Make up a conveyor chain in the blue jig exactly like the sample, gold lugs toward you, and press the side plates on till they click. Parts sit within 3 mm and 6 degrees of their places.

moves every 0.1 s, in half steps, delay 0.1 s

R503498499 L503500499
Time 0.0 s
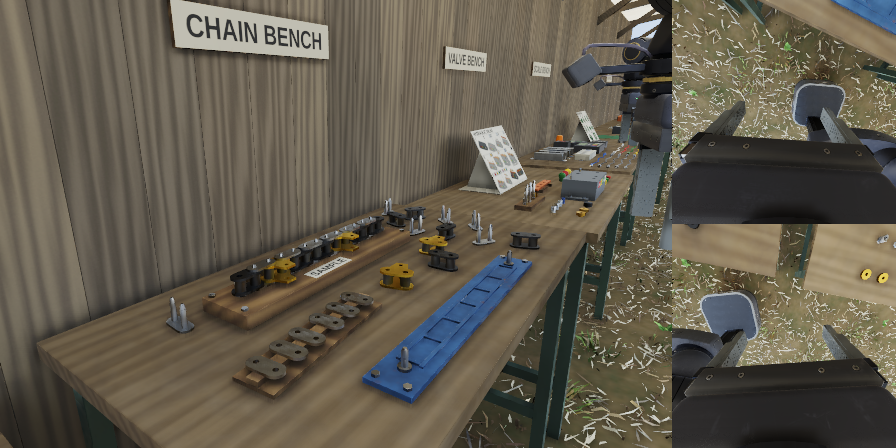C517 R701541552500600500537500593110e729473480 L583540355500600500537500593110e659475339

B503501498
B512503493
R498500499 B525505486
B537508479
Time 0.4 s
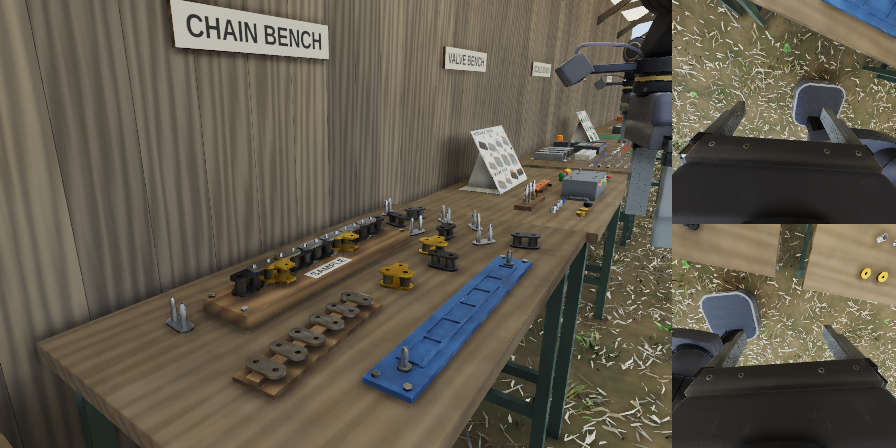C517 R700541552500600500539500592110e728473480 L580540357500600500538500592110e657475340

L493502501 B548510473
B555511469
B561512465
B563513463
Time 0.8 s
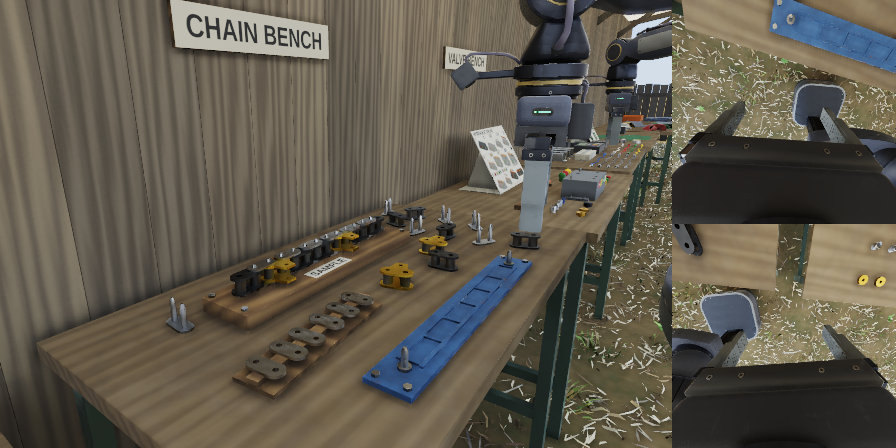C517 R691541557500600500546500589110e715473482 L555540372500600500546500589110e633475348

B563513464
B562512465
B557511468
B550510471
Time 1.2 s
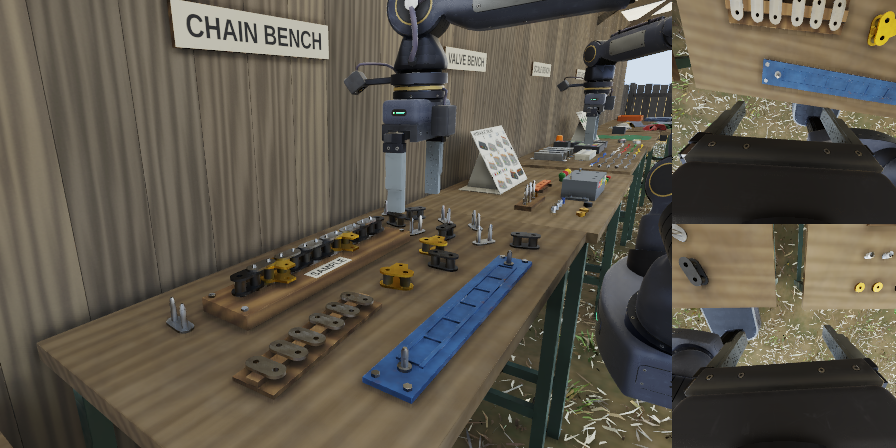C517 R681541563500600500554500584110e696473487 L528540392500600500554500584110e601475362

B539508477
B528506484
B516504491
hold
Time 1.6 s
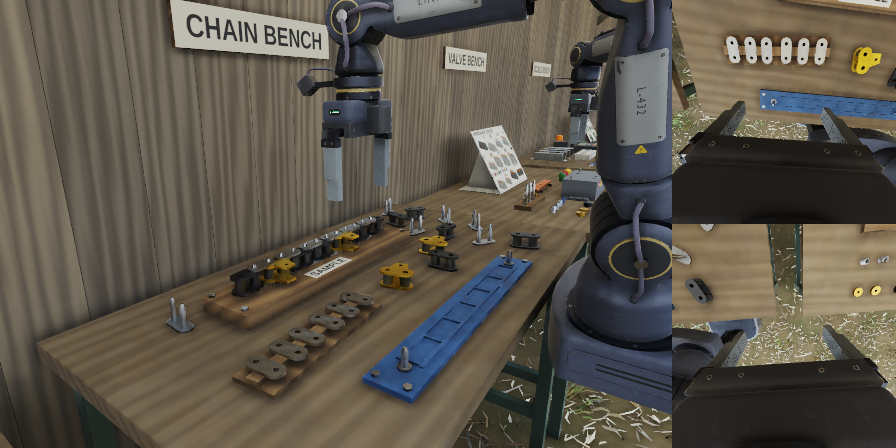C517 R675541569500600500560500580110e685473491 L510540409500600500560500580110e581474373

hold
hold
hold
hold
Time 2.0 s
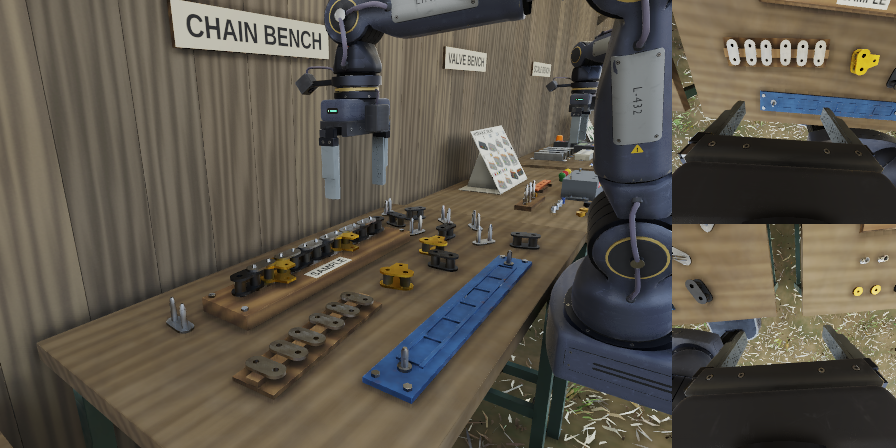C517 R675541569500600500561500580110e684473492 L509540409500600500560500580110e579474374

R474488504500496500460 L474488504499514502460
R447478507500490500460 L444476508498530505460
R415482515500484500460 L410482515494548508460
R395492519500480500500 L393494519491562511500
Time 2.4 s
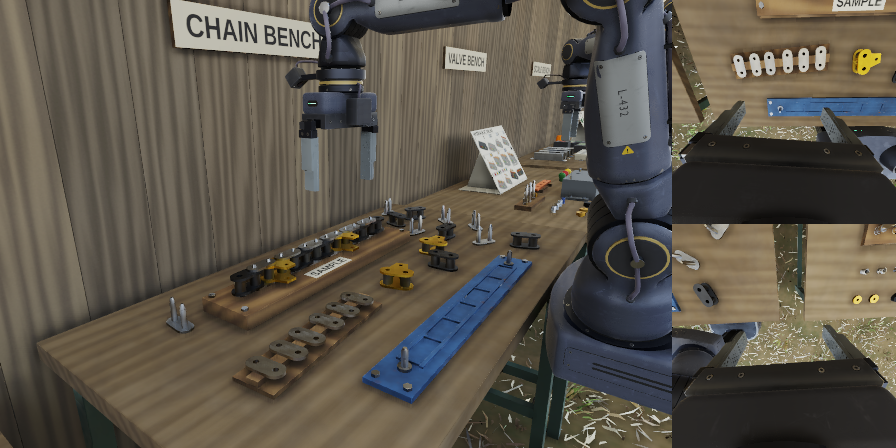C517 R667538570500600500557500582110e683473493 L501537411498600499571503570110e574475376

R383498523500478500460 L386500520488570512460
R382500520500476500500 L392500518488570512460
R382500520501474503500 L394504517486572511460
R386500522501472503500 L397510516484570511460
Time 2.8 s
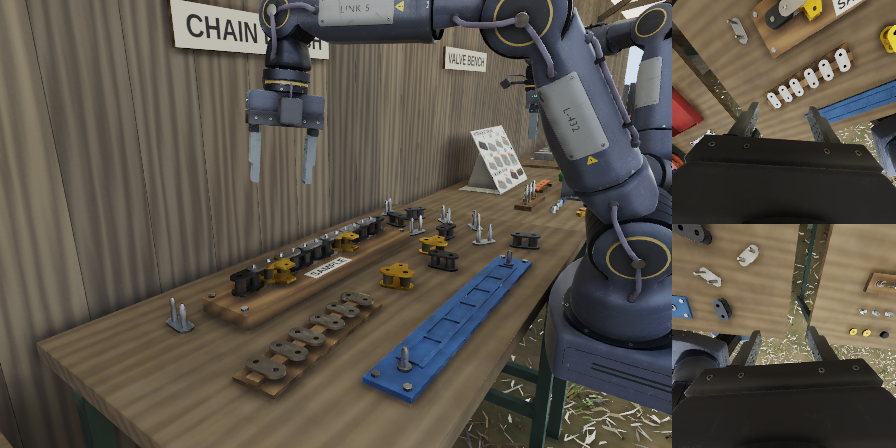C517 R642538575501600500542500591066e679476504 L478537415488599494596513526070e558483386

R384504521500470500500 L394524517483572510460
R381510522500470500500 L392540518481572509474
R386524520500470500500 L399560517477570507500
R391538520501470503500 L406576515476570509500
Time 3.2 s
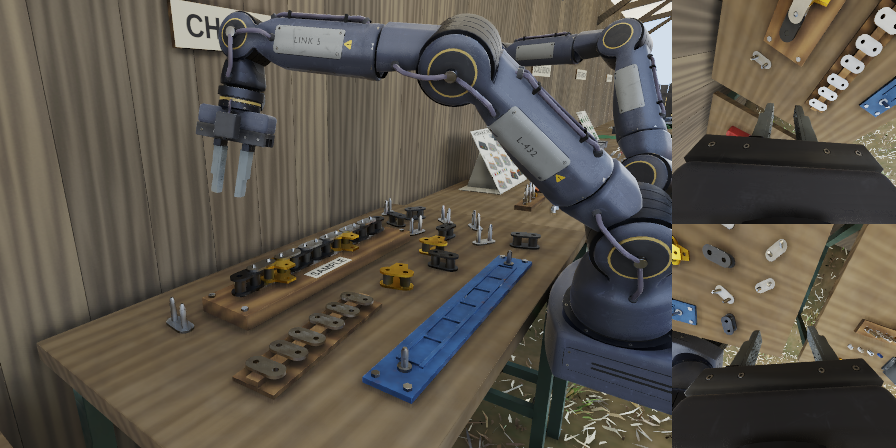C517 R617540580501600500521500598066e668481517 L455544419479597490595518473029e542495396

R401556517501470503500 L418590512477568507500
R412572516502472501500 L431598509475562507500
R426590513500472500500 L444604508476558505500
R443598510500474500500 L456602507477552503500
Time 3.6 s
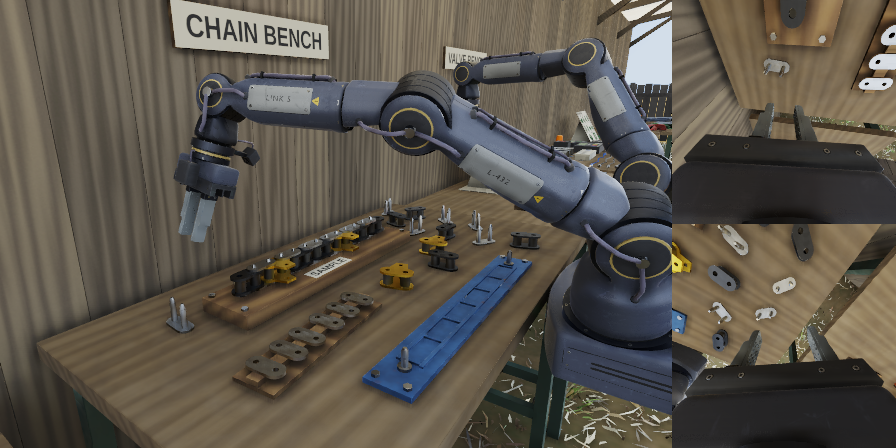C517 R596553584501600500500500600066e654490528 L438564422469594485571512430029e531512403

R459606508501476503500 L469594502481542503500
R472604505501480503500 L479580502485532504500
R486592502502484501500 L488560501488524503500
R493580501502486501500 L496546500491518500500
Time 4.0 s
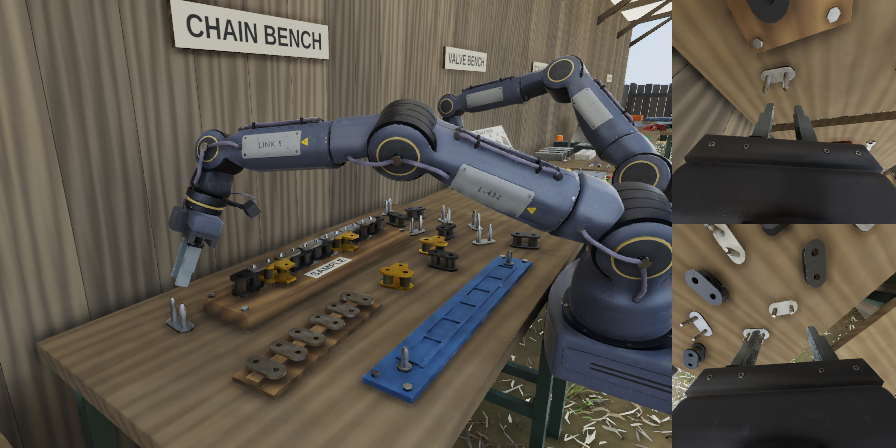C517 R587576586500600500483500599066e646499535 L432583423463591483547502412029e527521405

R498562499500490500500 L498524499
R501546498500492500500e499524517
R503526499e501516512
hold
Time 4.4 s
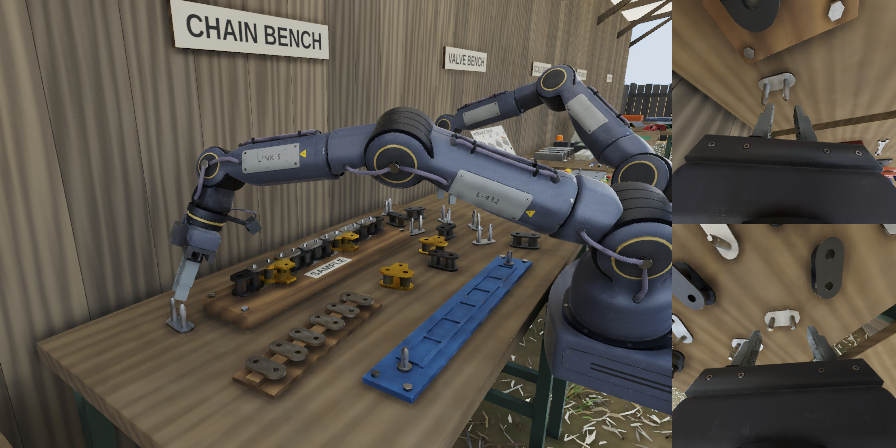C517 R586587586501600500476500597066e644504539 L431588423462591482542500409029e526523405

L503498499
hold
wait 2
R503496499 L505498498
R503496497 L505496498
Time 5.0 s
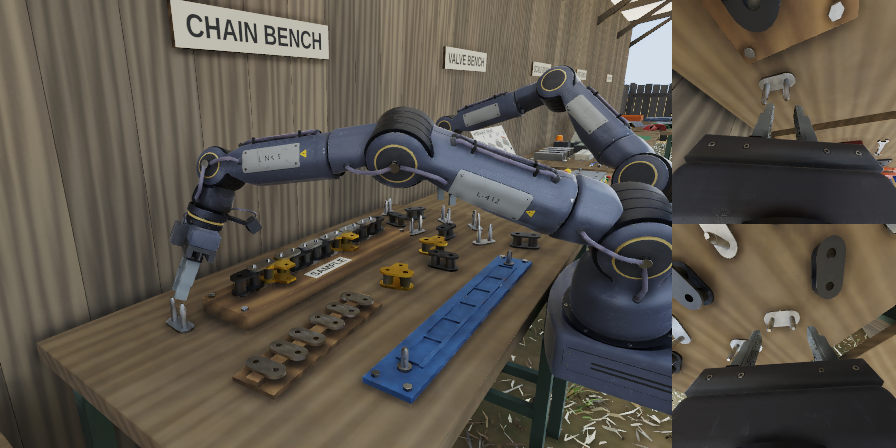C517 R587589586500600500476500597066e645504539 L431588423462591482542500409029e526523405

hold
hold
hold
R502518496 L502518496
R502536495499500502500 L501536494
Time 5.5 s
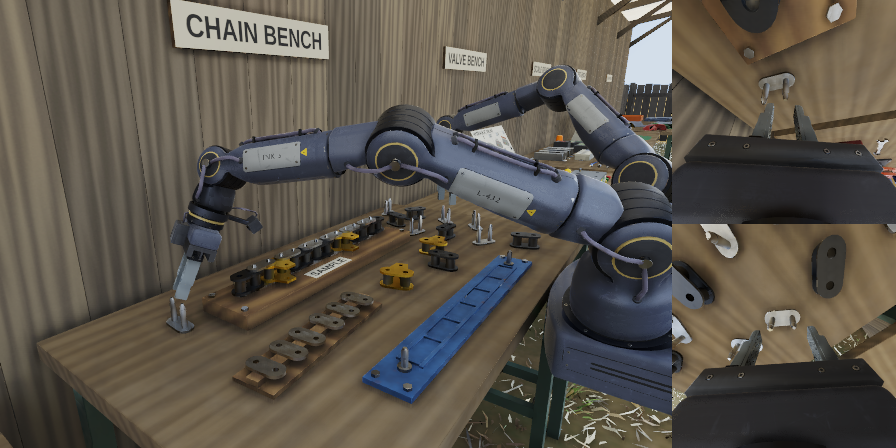C517 R587588586500600500476500597066e645504539 L431587423462591482542500409029e526523405

R502548496 L500548496500502500500
R501546498 L501544498
R502540496 L503538497
R501528498500500500460 L502526496499500502472
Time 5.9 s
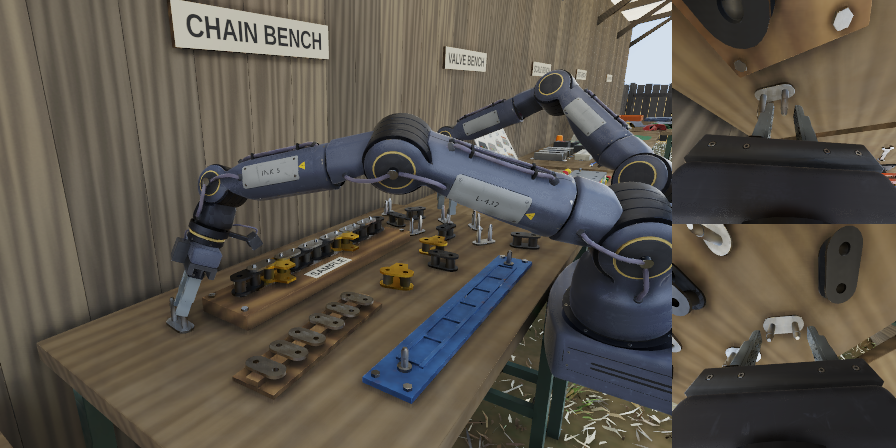C517 R587597585500600500476500597066e644507541 L431596422462591483541500409029e525526405

R501516498500500500460 L501514498
R503506499502500501460 L503508499
R503500499502500501460
R502498501500500500460
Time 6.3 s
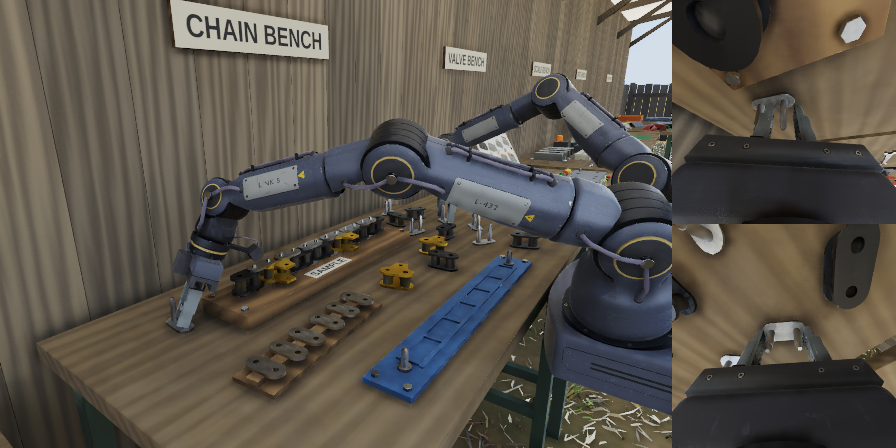C517 R587602585500600500476500597049e643509542 L431601422461590482541500409020e524527405

R500498500500500500490
R501498498500500500490
R503498499500500500490
R502494496500502500500 L503492499503498499500
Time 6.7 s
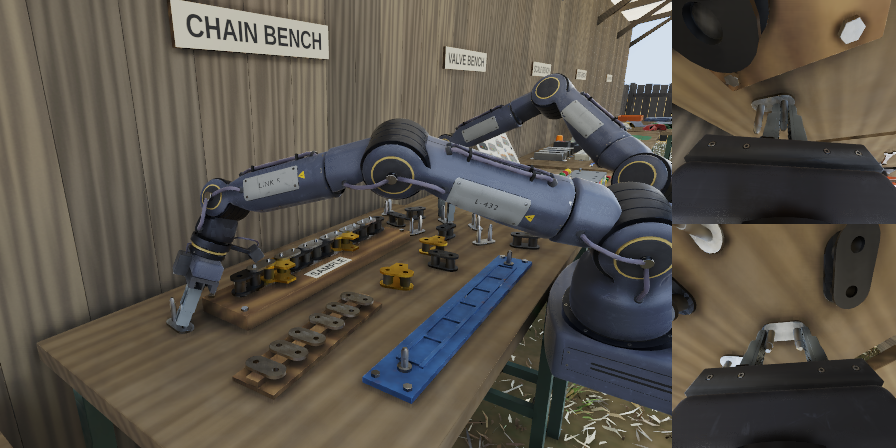C517 R587602585500600500476500597048e643509542 L431601422461590482541500409010e524527405

R502466490500504500500 L510468498503492497500
R501434478500508500500 L522440494503482497500
R499420447500514500500 L551424489504472495500
R498428416498518499500 L582428483505464493500
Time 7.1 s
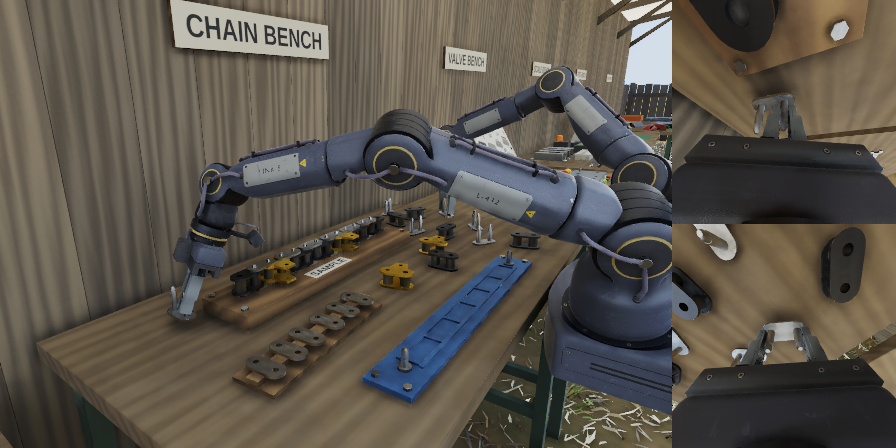C517 R587593582500600500481500598048e644505539 L434593422465592481550501413010e526524404

R497448394496520498500 L603448480505458493500
R495468382496520498500 L615468476506454492500
R496486376496522498500 L622484475506450492500
R496494371496524498500 L625492474503446493500e545440478
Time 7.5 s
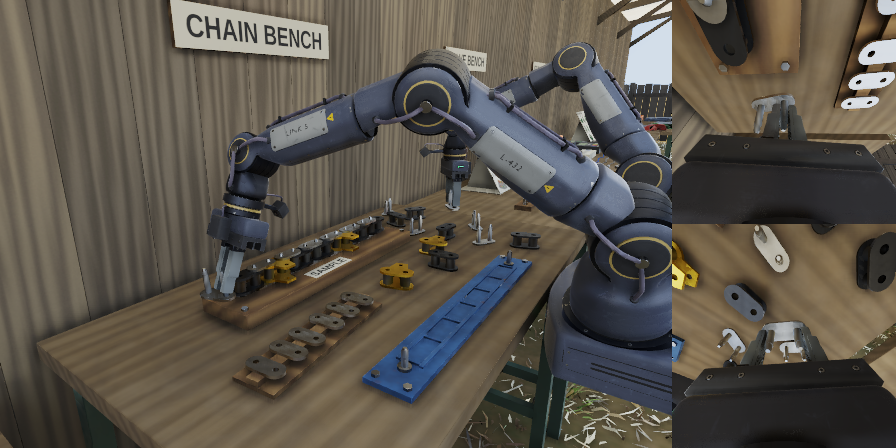C517 R586584563501600499493501600048e648492529 L452584418474594476571501429010e535505400

R497498374496526498500 L624498476499444493500
R495498373496526498500 L626500477496442494500
R496498376496526498500 L625500474495442496500
R497498374496528498500 L627498475493442495500
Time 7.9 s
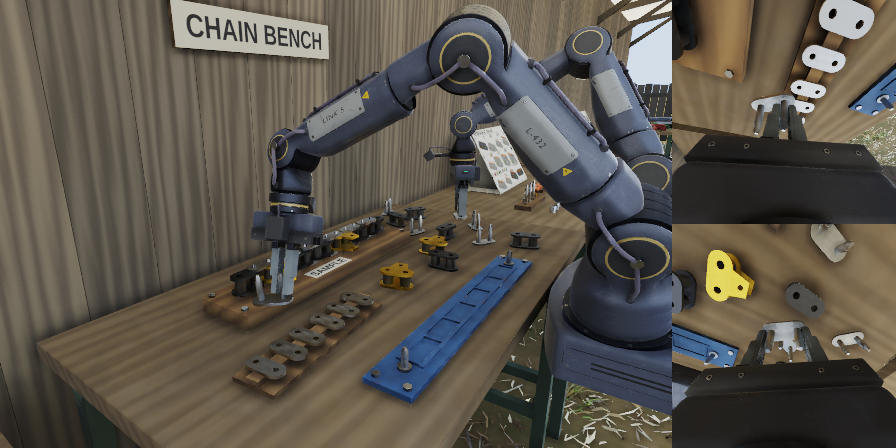C517 R584584532501600496514504599048e649485520 L481583412491594468594498467010e545492396

R496498371496528498500 L627498475491442496500
R495498378497526497500 L624498476490444498500
R494498375497526497500 L626498477487446499500
R495498373496526498500 L624498476485448500500
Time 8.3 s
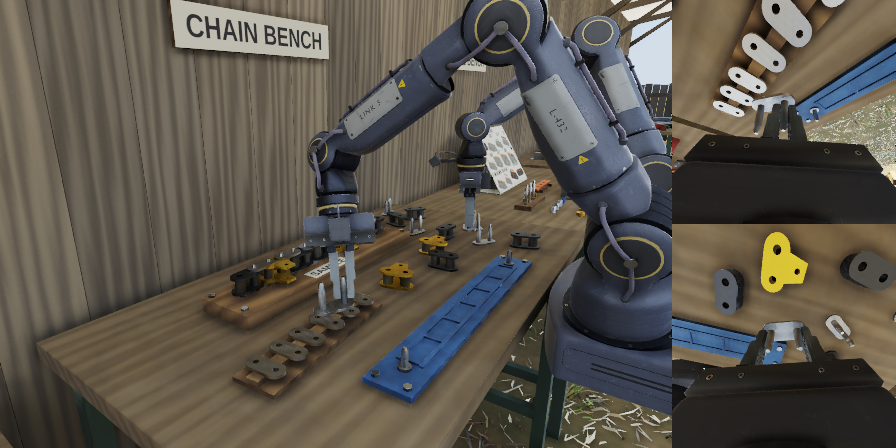C517 R583584506503600494533505594048e646481512 L507583407507592462600496509010e555484393

R496498376496524498500 L617504477485454500500
R496498376497524497500 L609512480487460501500
R495504378497522497500e458498466 L591528483488468501500
R497512387498520499500e456502465 L565540487489476500500
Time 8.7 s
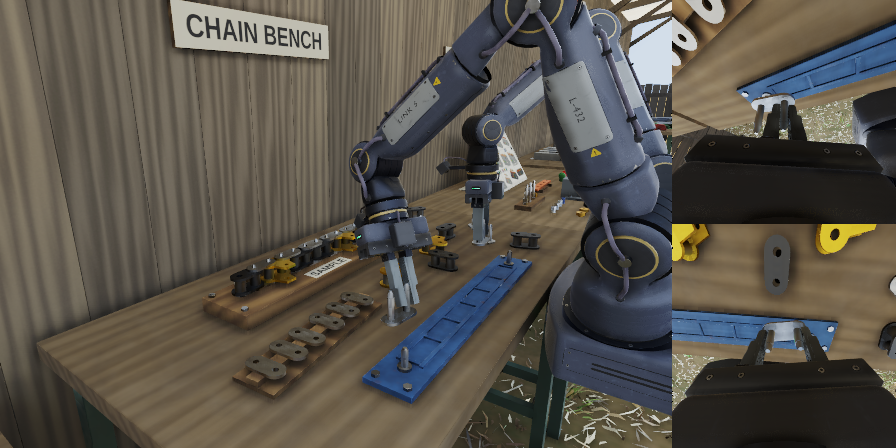C517 R582584482503600492548505588048e640478504 L529584403518589458593498537010e562480390

R498526405498516499500 L540544494492482499500
R498538429498512499500 L519538495496488500500
R499544458498510499500 L510522498497494501500
R500542480 L504506500
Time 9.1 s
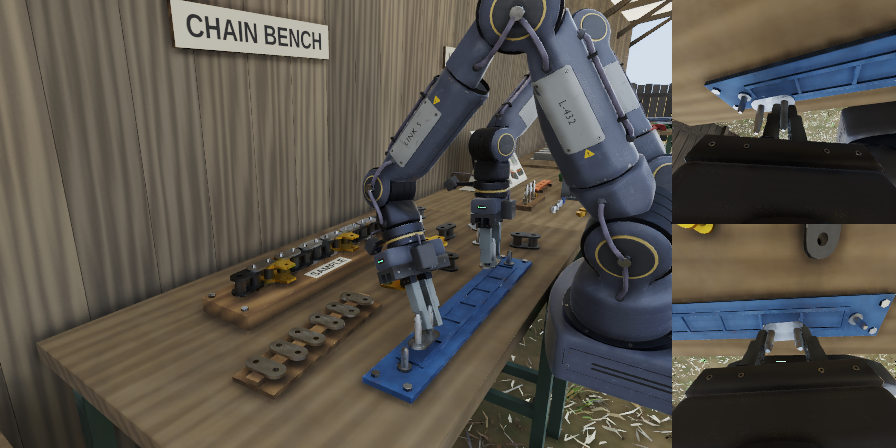C517 R581589462504600491558505581048e630479497 L538593401524586455587501549010e559481394

R502524496
R503506499500502500500
hold
hold
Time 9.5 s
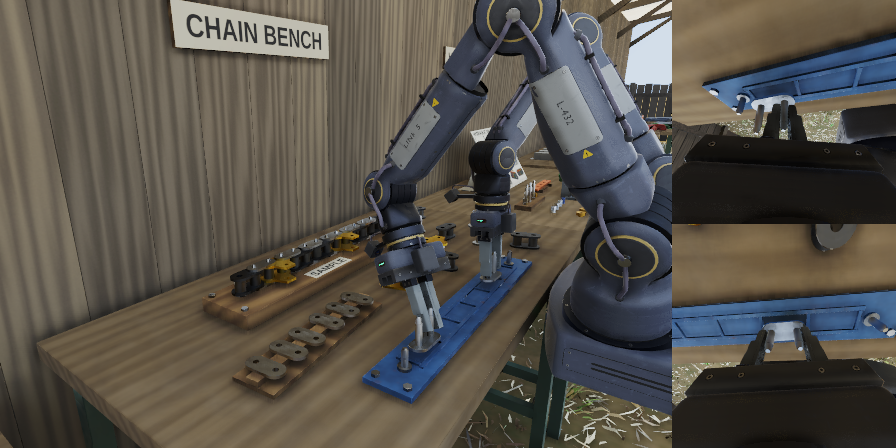C517 R580595459504600491561505579048e625481495 L538594401525586455587501550010e559482394

hold
hold
R501498503 L502498501
L501498503
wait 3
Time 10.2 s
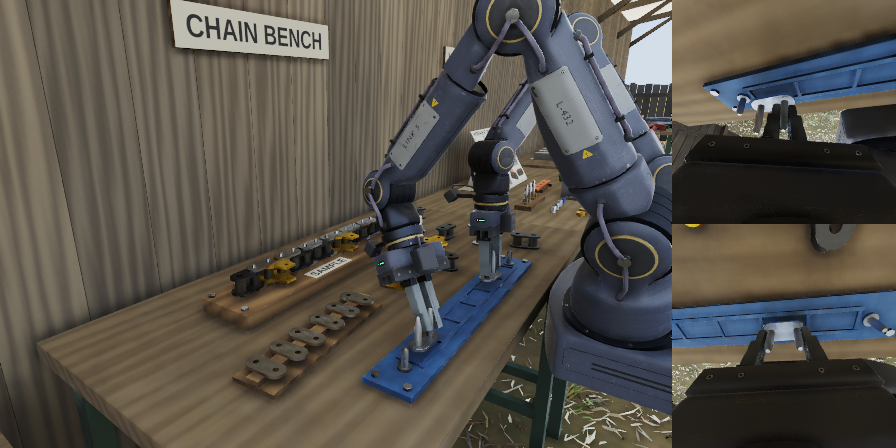C517 R580595460504600491561505579048e625481495 L538594401525586455587501550010e559482395

R503508499499498502500 L501506503499498502500
R503516499 L500512504
R502516501 L499512502
R502512501 L500510500500498500500
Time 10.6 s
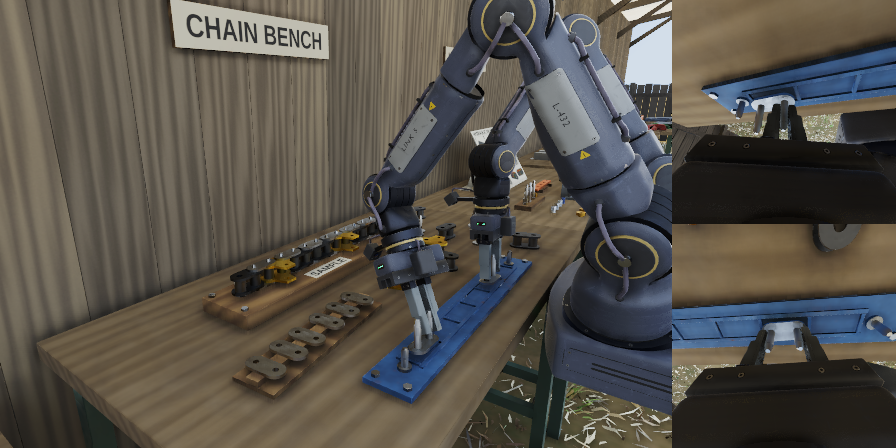C517 R580597459503599490560506580048e624482495 L538596402524586455586502551010e558482396

R503506503 L503506503
R501502507502500501500 L501502507
R501502507505500504500 L502500505505500502500
R502502501511500505500 L504500502511500505500
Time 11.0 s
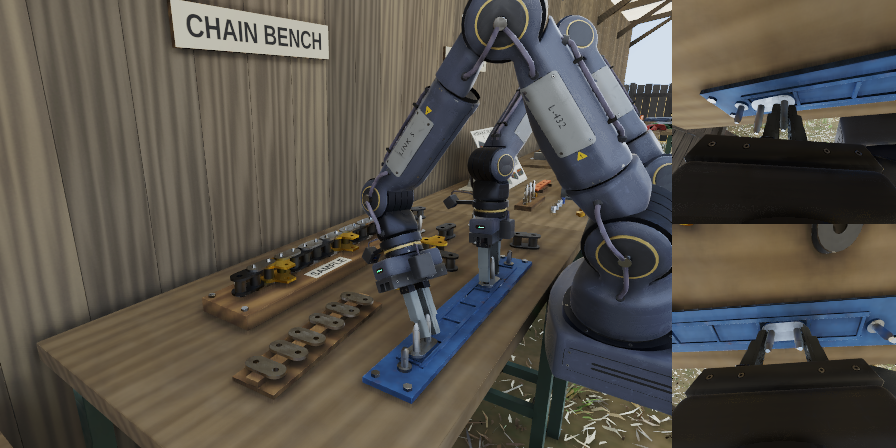C517 R580599460503600491560505580048e623483494 L537598402525586455586502552010e556483397

R503502499515500506500 L503500499513500506500
R503504499513500506500 L503502499511500505500
L503502499507500503500
hold
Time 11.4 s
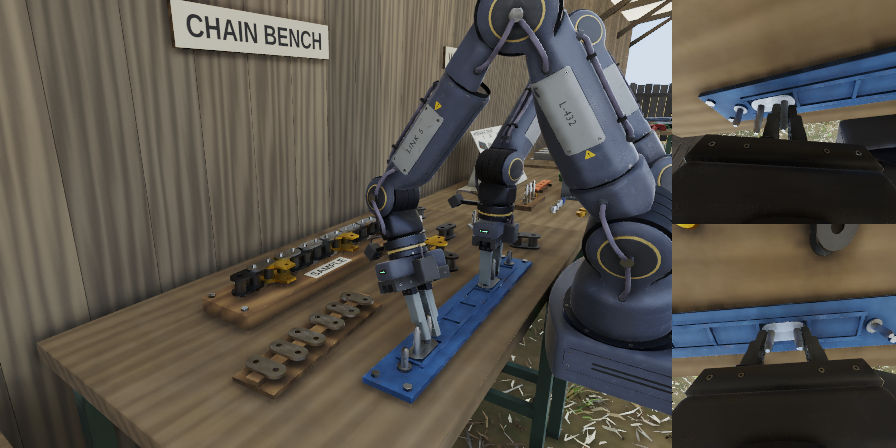C517 R580599460499600500560500580048e623481488 L538598402522590463586500552010e558482393

hold
R503502499500500500510 L502500501500500500510
hold
hold
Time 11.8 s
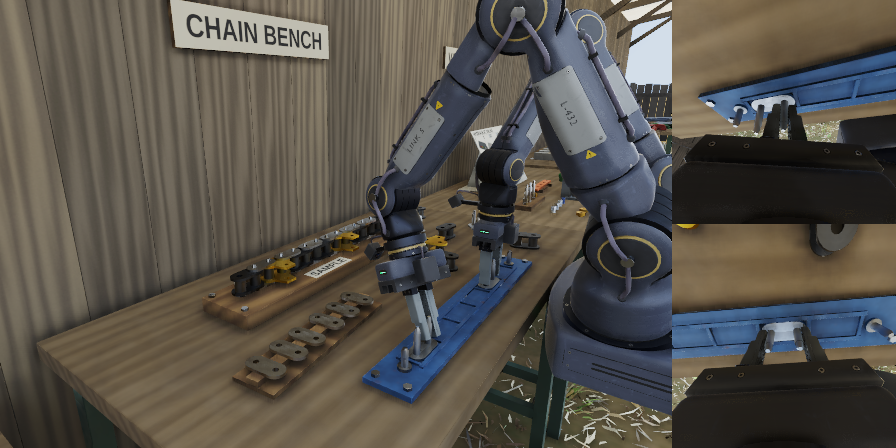C517 R580599460499600501560500580048e623481488 L538598402522590463586500552010e559482393

hold
R502492501 L503498499
R504464500
R504432502499502502508 L503492499
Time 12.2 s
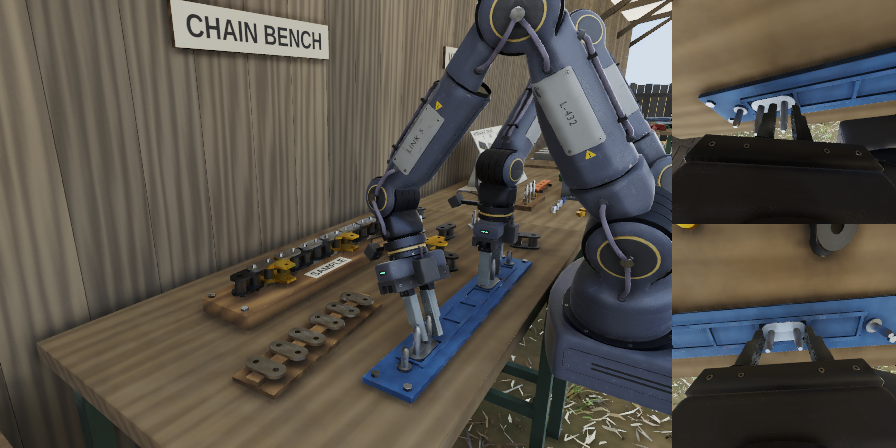C517 R580599460499600500560500580058e623481488 L537599402522591464586500552020e559482393

R500410515501506503500 L504464500
R494410534501514503500 L505432504500502500500
R485442570502528505500 L506418522504508500500
R477478606502542510500 L507424544508518497540
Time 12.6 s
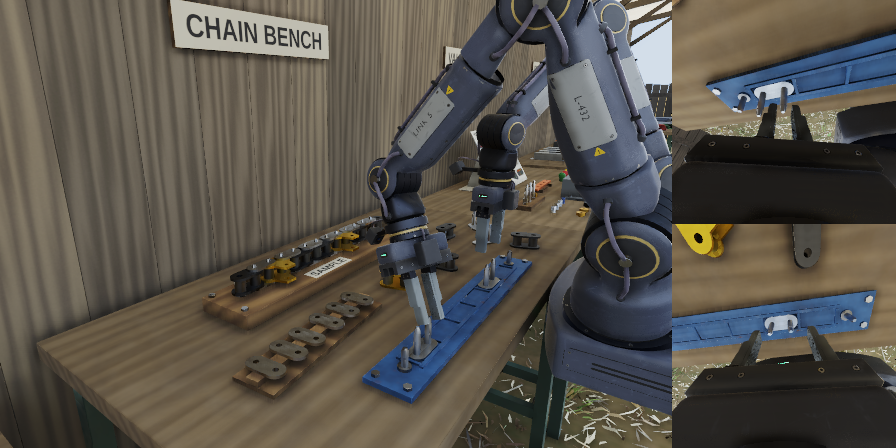C517 R579581465497600501566501575066e636476491 L538589402521591464586500551020e563479389

R470498627502554514500 L512450582514532493540
R469500630502560516500 L516482612519544491540
R471500625502562516500 L520500623521552492539
R472498623498566519500 L519502626523558493500
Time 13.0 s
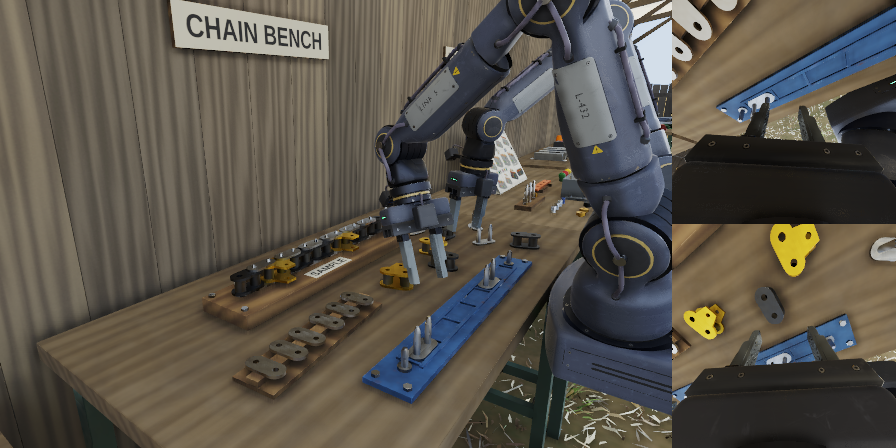C517 R572580491489599505590508543066e641475497 L540581421517594470596491526049e567477389

R471498621497568521500 L518500624525562493500
R470498622495570522500 L517500625525566493500
R470498622494570524500 L518500624524570495500
R470498622491570526500 L516500623523572497500
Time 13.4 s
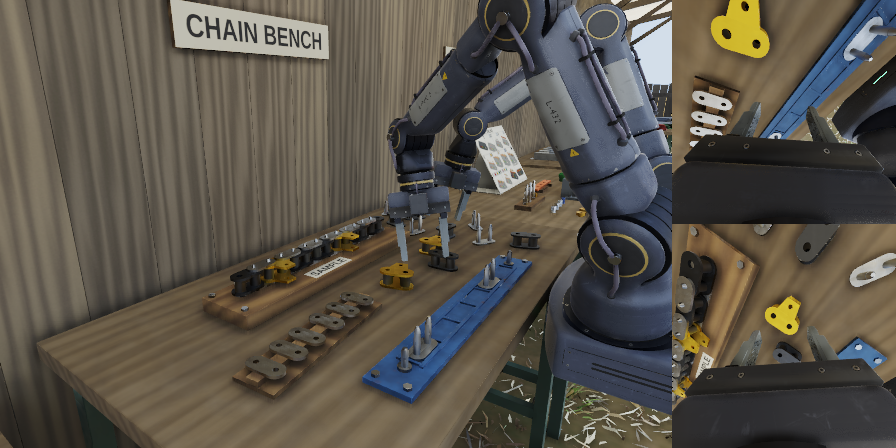C517 R566580517478597510597523494066e642476500 L544581448510597479596486478066e563479399

R472498619488570527500 L516500617522572501500
R472496619486570527500 L516500617521572503500
R471496616483568528500e483524538 L515500614520572504500
R472496614483568530500e483528543 L514500611519572506500
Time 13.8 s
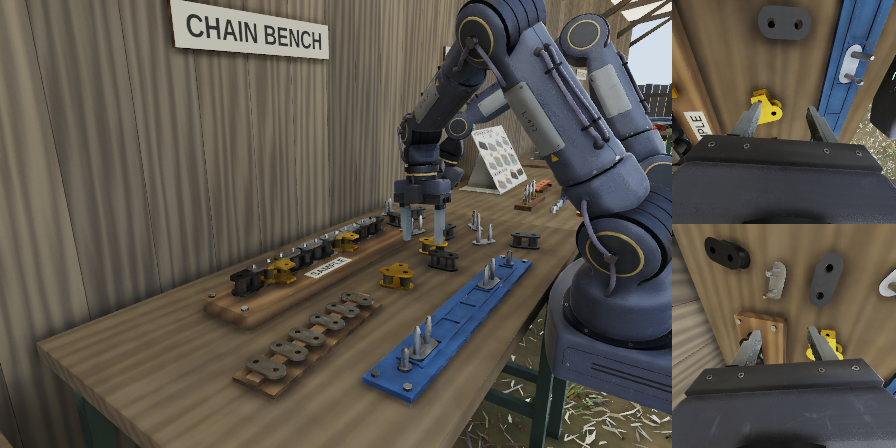C517 R560580540468593515580535451066e639480506 L546581470503599489576491435066e559484410

R473498617480566531500 L514498611516572509500
R470496618480564531500 L514498611515570511500
R469496620477562532500 L515500614514570513500
R468496622475562533500 L515498616512572516500
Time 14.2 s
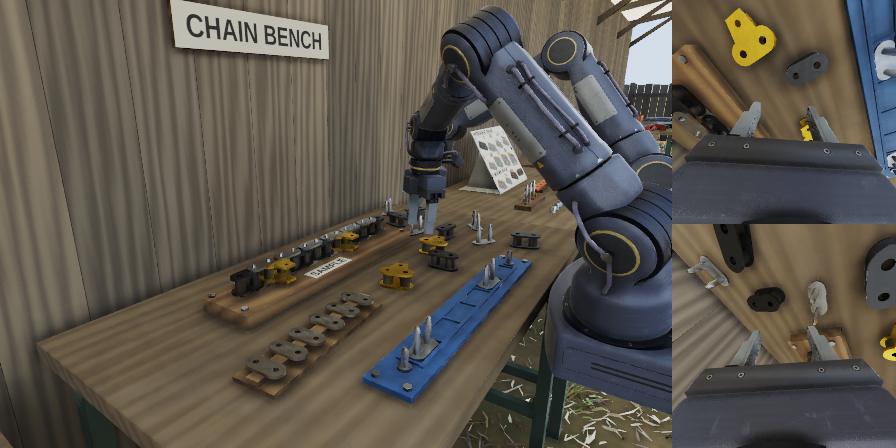C517 R553580568455587521532537413066e635486515 L550582497494600503527505404066e556490422

R470496622475558533500 L516498618509572519500
R471494621476554531500 L516498618509570519500
R472496619475548528500 L517498621506568520500
R472500612477542527500 L516496623506566522500
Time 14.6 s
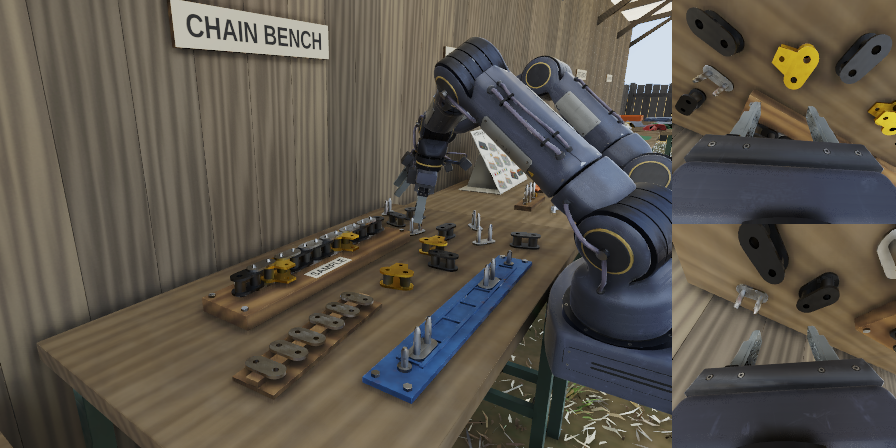C517 R547579595446580526485521403066e630498527 L553581523486598515473511404066e558498437

R476512594481534522500 L515498620505560524500
R480524574486528518500 L515498614504554521500
R487534545490520513500 L514504598503544519500
R493536521492512509500 L510514581502534516500
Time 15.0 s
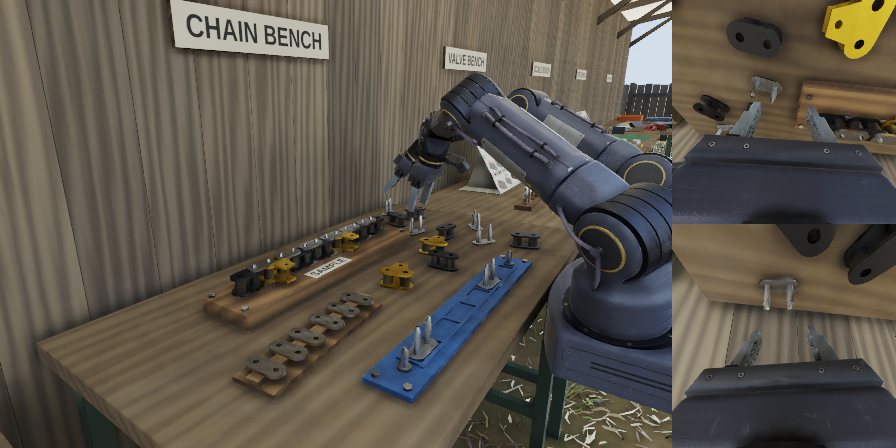C517 R542583614441576528461504408066e624516537 L556582549479595524435505424066e565511455

R498522505496506505500 L507524553503524512500
L503530528503518508500
R501496494502500501500 L499520508
L498508499501502503500
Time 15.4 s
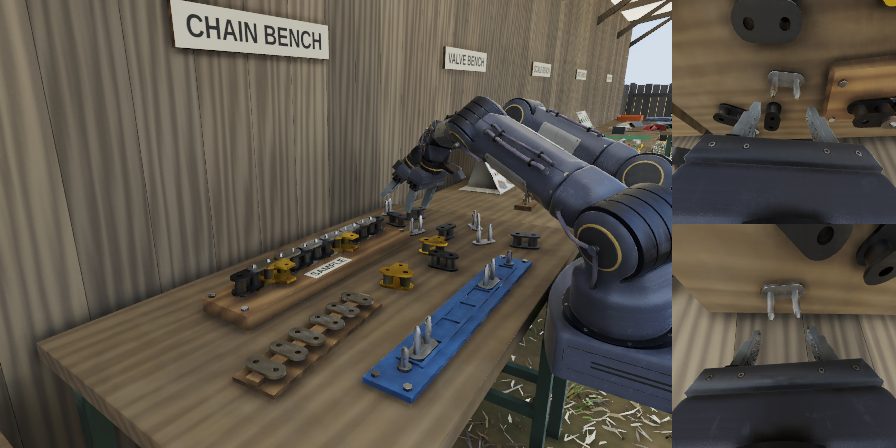C517 R541587616440575529457500410066e623521539 L558587559477593529422500437066e571521464

hold
L502498496500500500500
hold
hold
hold
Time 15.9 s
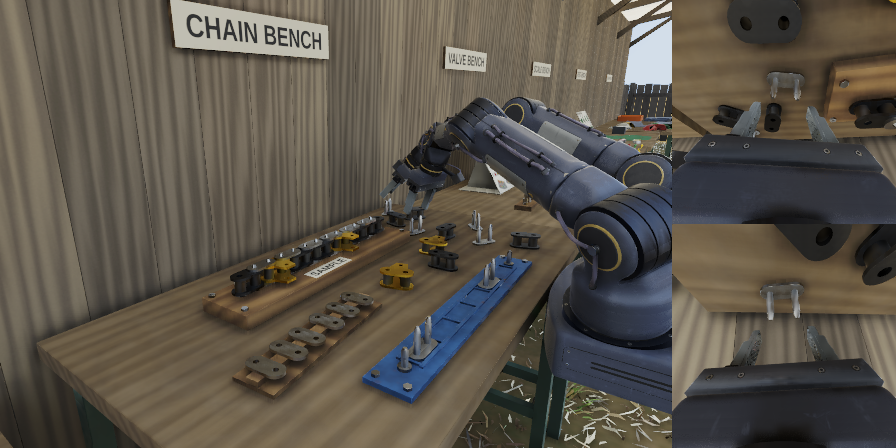C517 R542587616440574529457500410066e623521539 L558588559476593529422500437066e571522464

hold
R500496496 L500498496
R499496493 L499498493
hold
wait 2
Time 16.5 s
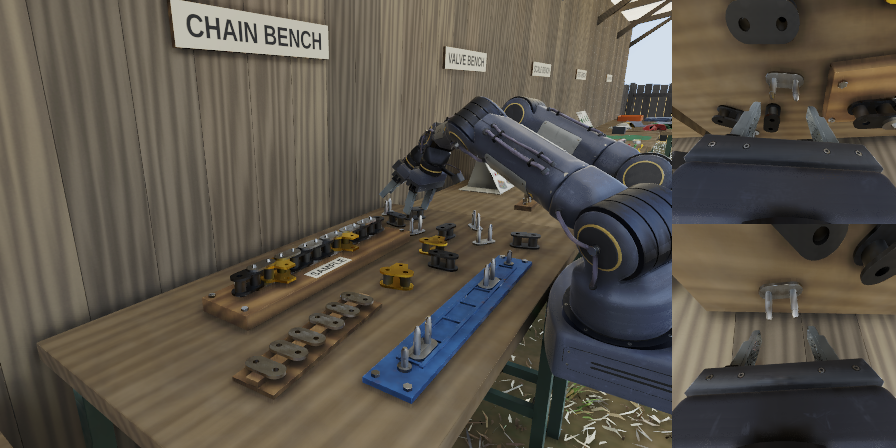C517 R541587616440574529457500410066e623521539 L557588559476593529422500437066e571521464

R502516496500502500500 L501516498
R504534495 L501534498
R504546495 L499546497
R503542497 L501546498
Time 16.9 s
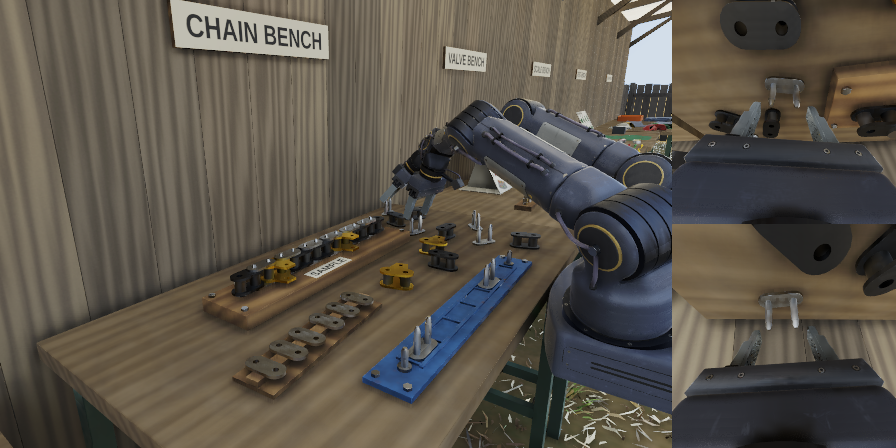C517 R542592615440574529456500410066e623522539 L557593559476593529422500437066e570523464

R503534497 L502538496
R502526496500500500460 L502526496500500500460
R500514496500500500460 L499512497500500500460
R499506497502500501460 L501506498500500500460
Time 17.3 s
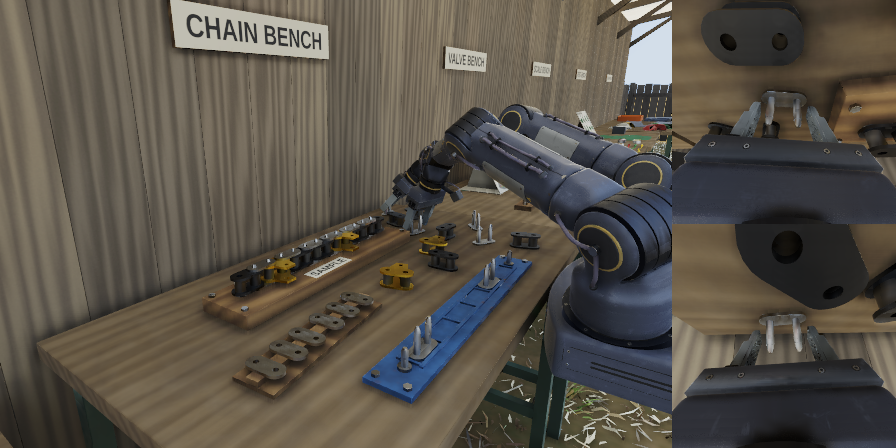C517 R542600615440574529456499410066e623525541 L557600559476593529422500437066e570526465

R501500498502500501460
R502498496500500500460
R502498496501500498490 L499498497502500501460
R502498496501500498490 L499498497502500501490
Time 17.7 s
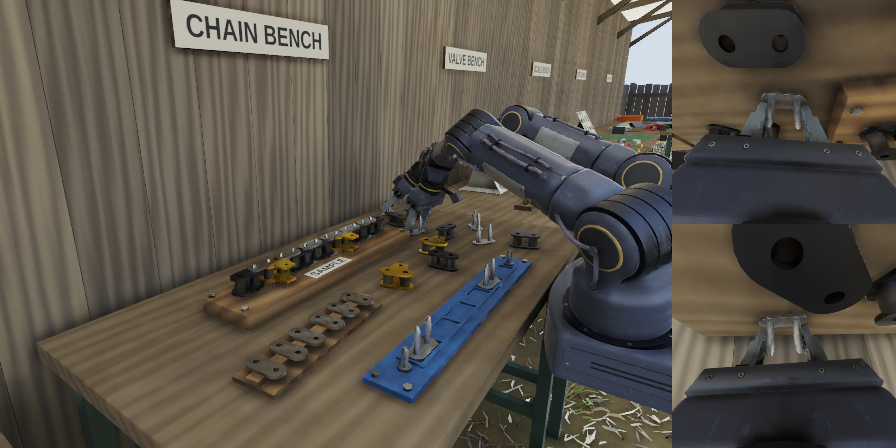C517 R542600615440574529456500410048e623526541 L557601559476593529422500437048e570527466

R502498496500500500490 L499498497500500500490
R502494496 L502494496501498498490
R505468489504492491500 L502466490501488494500
R508438477508482482500 L500434476501474487500
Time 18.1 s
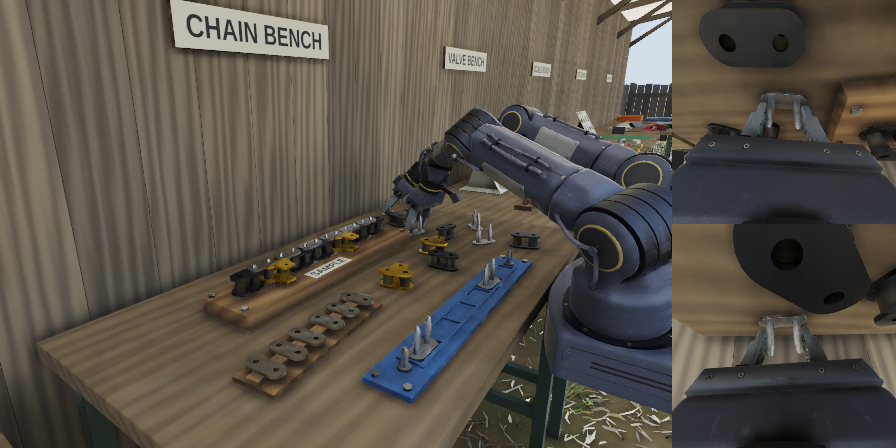C517 R542600615440575529457500410048e623526541 L557600559477593529423501436048e570527466

R516422448511470474500 L497418446502460481500
R529430419512460468500 L495424417502448477500e460428441
R536448398512454464500 L492442394501440474500
R539470386510448463500 L491462380499434473500
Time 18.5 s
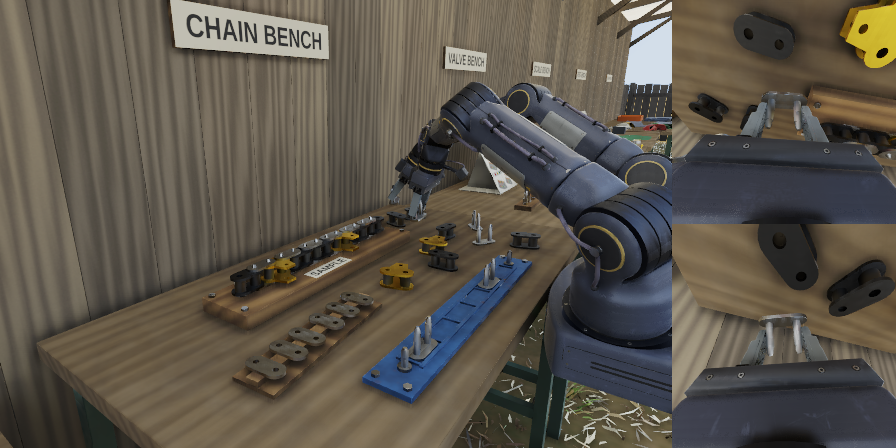C517 R546586603450584522481515403048e623512534 L557585546482596523448511415048e566515458

R542490385508444462500e517444462 L491484380496432474500
R541496387507440464500 L493494383493430475500
R540500389505438465500 L492498385493430477500
R538500388499436467500 L492498385492428479500
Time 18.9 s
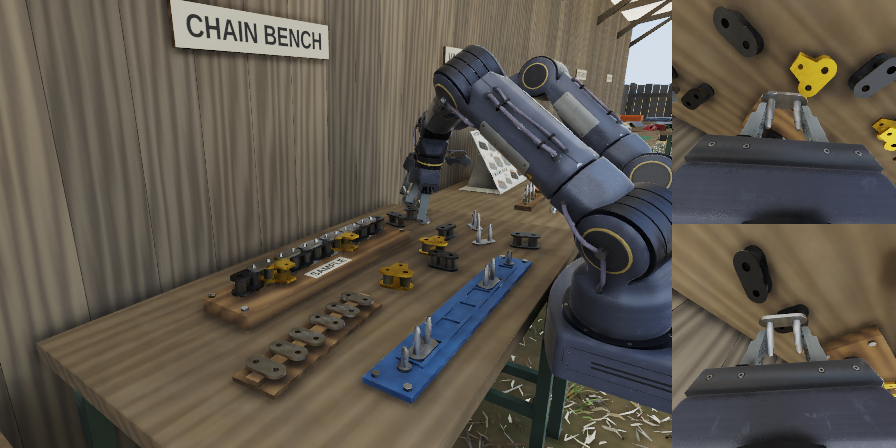C517 R554583583465593512520520404048e627498525 L555582525489598515491514401048e558501441

R538500390497436468500 L493500388489428480500
R538500394493436471500 L495500393489428480500
R539500397490434474500 L493500396488428484500
R538500399487434475500 L495498397485428485500
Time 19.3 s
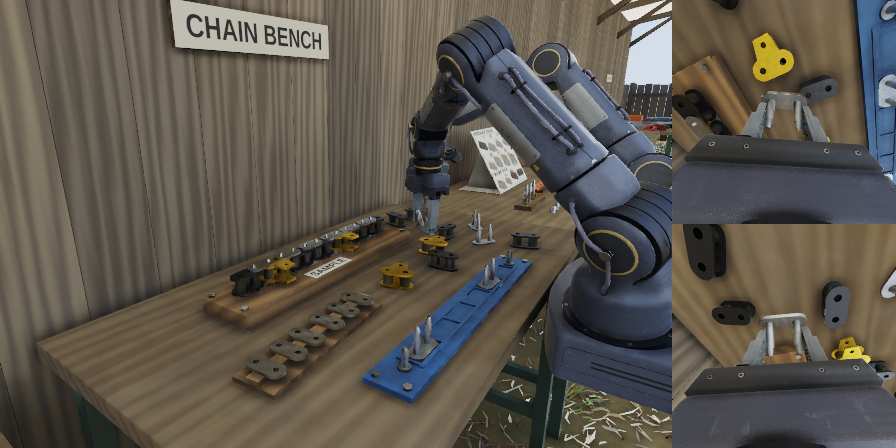C517 R562584560484599499564509424048e629492519 L553582502498600506543506410048e556492426

R537500396484434478500 L493498396482428486500
R536498398480434480500 L493498396481430487500
R536496398478434481500 L493498396480430491500
R539496397474436484500 L496498395479430493500
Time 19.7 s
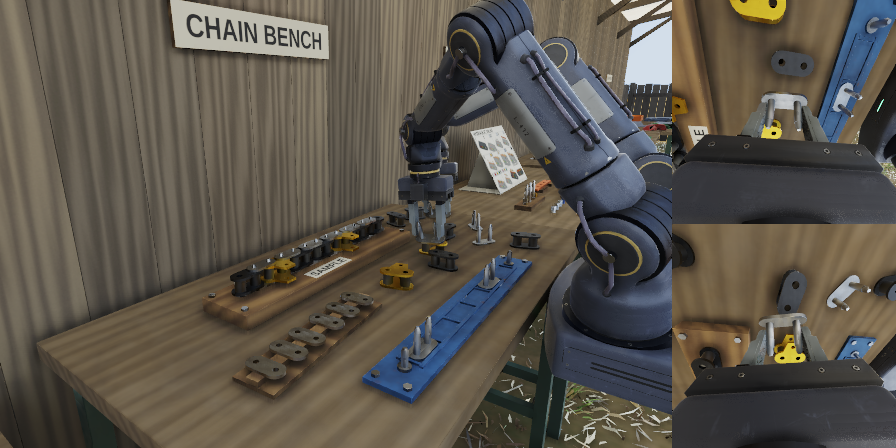C517 R570584537507598484594488468048e629490517 L551582478509599495586489450048e557486415

R539496397473438488500 L495498397478430495500
R539496397470440489500 L493498396476432496500
R539496392465440489500 L494498390473430497500
R539496391462440492500 L493498388472432499500
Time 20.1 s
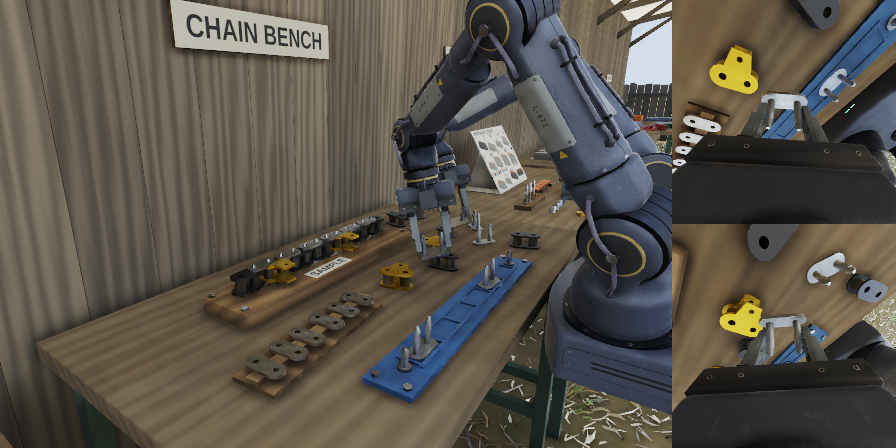C517 R577583518524593473597478510048e629489515 L550581459517598486598482494048e561481404

R541494387459442495500 L493496383471432502500
R543494383456446496500e483516508 L491498380470434504500
R542500385458452497500e479520508 L491506380470438504500
R537510396461460498500e473524506 L492516389472444505500
